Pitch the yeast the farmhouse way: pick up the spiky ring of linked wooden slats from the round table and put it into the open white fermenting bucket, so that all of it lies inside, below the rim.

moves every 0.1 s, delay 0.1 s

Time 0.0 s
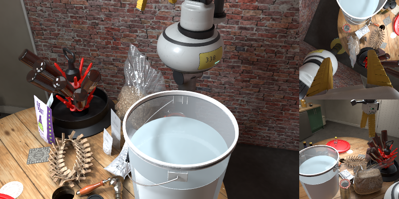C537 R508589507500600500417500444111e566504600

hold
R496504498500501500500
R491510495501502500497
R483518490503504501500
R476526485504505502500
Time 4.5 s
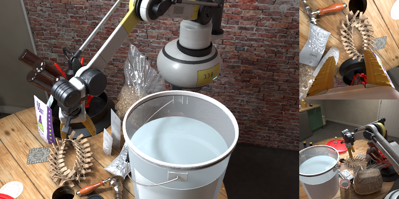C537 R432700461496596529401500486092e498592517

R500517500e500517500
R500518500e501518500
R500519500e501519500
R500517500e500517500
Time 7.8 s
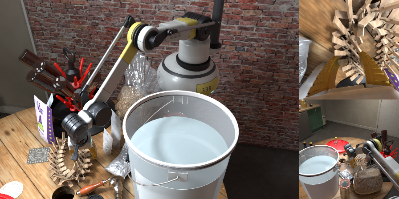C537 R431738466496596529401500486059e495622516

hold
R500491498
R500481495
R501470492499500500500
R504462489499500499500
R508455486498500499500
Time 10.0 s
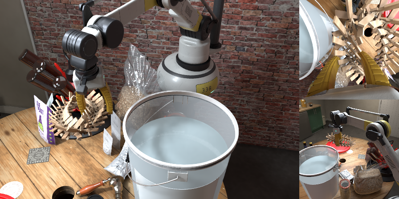C537 R460650435507599508401508485059e517581523

R537461485494500497500
R539464486494500497500
R543466487494500497500
R545471488494500497500
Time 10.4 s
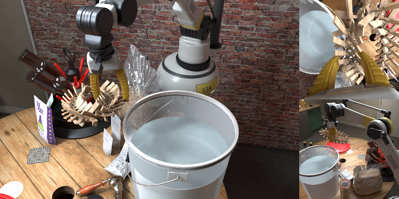C537 R478632428511599500402511485059e525573526

R548473489494500497500
R551477491494500496500
R552480492494500496500
R553484493494500496500
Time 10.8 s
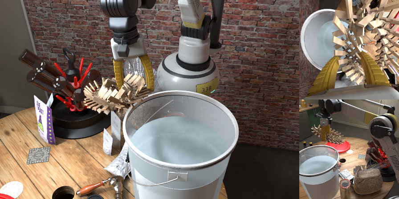C537 R498621424516598492402514484059e534565532

R553487494494500497500
R555491495494500497500
R554493496494500497500
R550495497495500497500
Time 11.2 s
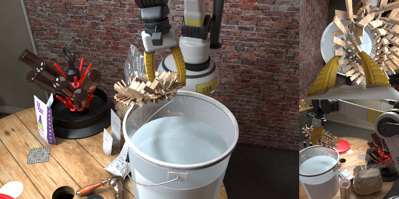C537 R518617422519597485403516483059e541560537

R542497498496500497500
R531499499497500498500
R522499499498500499500
R514499499499500499500
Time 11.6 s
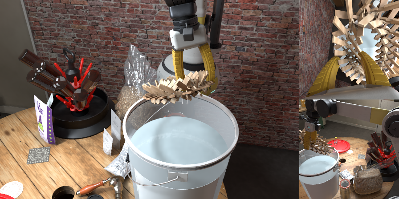C537 R536615421522595479403519482059e547556543

R508499500
R503500500499500500500
hold
hold
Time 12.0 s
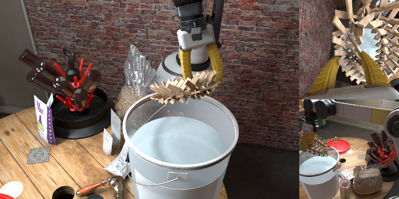C537 R540615420523595478404519482059e548555544

hold
R499508500
R500517500
R500527499
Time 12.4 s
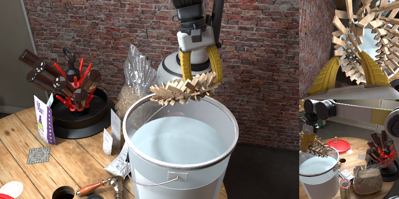C537 R540618420523594477404519481059e548555544

R500534499
R500540499
R500542500
R500544500
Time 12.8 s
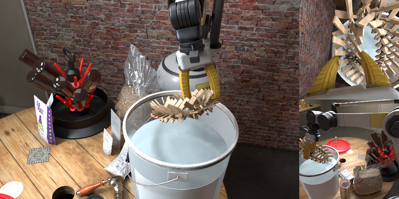C537 R541635420524594477404520481059e548556542

R500543500
R499543500
R499543501
R500540500
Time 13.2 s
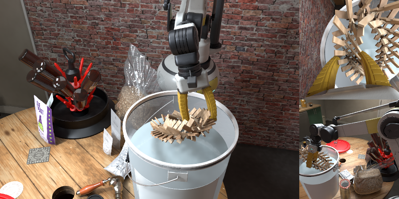C537 R540654420524594477404520481059e547559537

R500535500
R500531500
R500528501
R500523500
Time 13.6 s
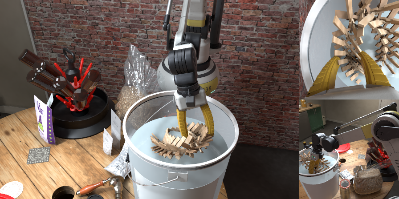C537 R540666420523594477404519481059e546562533

R500518500500500500531
R500511500
R499507501
hold
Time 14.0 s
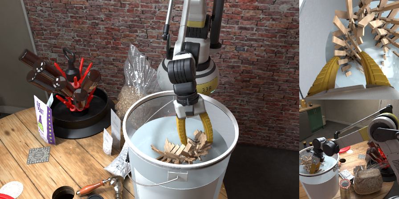C537 R540674420523594477404519482061e545564530

R500501500
hold
hold
hold
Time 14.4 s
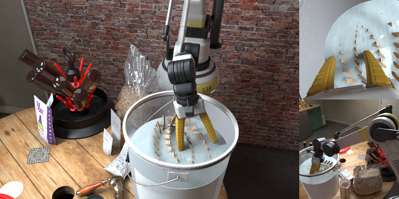C537 R540674420523594477404519481090e545564530

hold
hold
R500490500
R500479500
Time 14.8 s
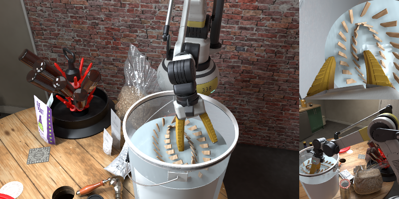C537 R540674420523595477404519481090e545564530

R500468500
R500462500500500500505
R500455500
R500449501500500500512
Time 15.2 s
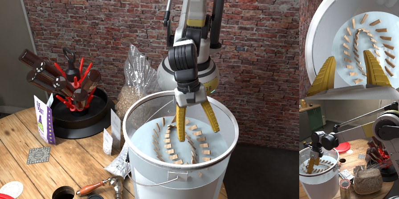C537 R540657420523595478404519482090e546560536

R501446504
R501444507499500500516
R502450511
R502456514
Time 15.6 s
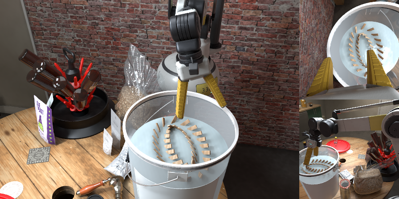C537 R541637422523595477404519481108e548556542

R501467513
R501477510500500499503
R501486506
R500492503
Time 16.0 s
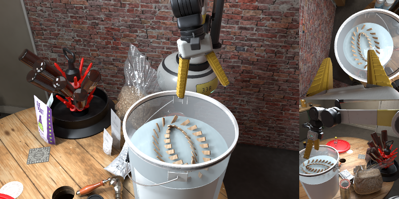C537 R541624427523595477404519481111e549552550

hold
hold
R500500500
hold
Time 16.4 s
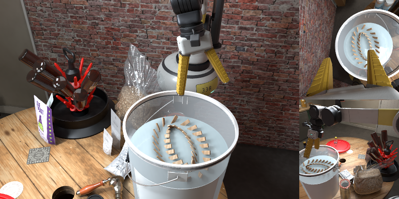C537 R541623428524594477404520481111e549552551

hold
hold
hold
hold
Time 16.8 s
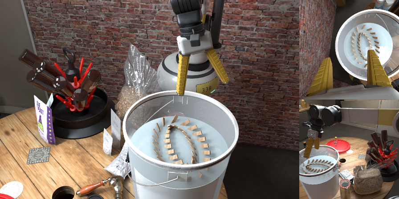C537 R541623428524594477404520481111e549552551

hold
hold
hold
hold
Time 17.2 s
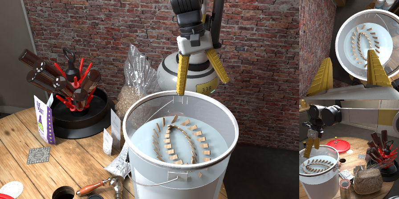C537 R541623428524594477404520481111e549552551

hold
hold
hold
hold
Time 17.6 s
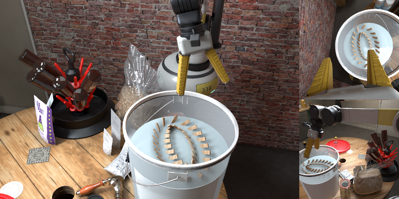C537 R541623428524594477404520481111e549552551

done
